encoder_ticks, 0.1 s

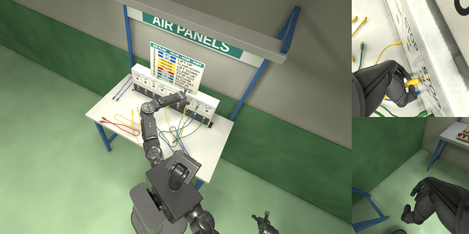R joints 73 106 -72 128 89 -61 86, 389 -373 1053, 10 61 -78, 64 -64 -42, 14, tips 14 21 90, 14 58 92, 5 37 62, -8 34 56, -18 33 50. L joints 101 72 -109 76 87 -60 143, 588 513 1009, 72 -34 -60, 31 -62 72, 3, tips 13 -28 90, 15 -49 92, 5 -38 53, -8 -36 47, -18 -35 43. Torso joints 744. Base. Camera -175 -158 2212, 41 42 -81, 80 -59 10
2882,3250,1232,3507,3060,1356,3023,14,14,21,90,14,58,92,5,37,62,-8,34,56,-18,33,50,3193,2864,810,2916,3037,1368,3672,3,13,-28,90,15,-49,92,5,-38,53,-8,-36,47,-18,-35,43,744,0,0,2048

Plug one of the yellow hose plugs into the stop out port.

2882,3251,1232,3507,3060,1357,3022,14,14,21,90,14,58,91,5,37,63,-8,34,56,-18,33,50,3196,2878,810,2946,3024,1367,3690,3,12,-27,90,15,-50,92,5,-38,53,-8,-36,47,-18,-35,43,744,0,0,2048
